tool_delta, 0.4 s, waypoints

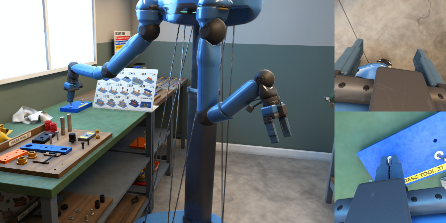R -629 460 2073, -19 98 10, 47 0 88, 7. L 434 378 1146, 29 92 -27, -70 0 -72, 94. Base. Camera 1376, 0 24 97, 100 -2 0

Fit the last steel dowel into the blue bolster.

R499500505500500500493 L500500500500500500500 B500500500
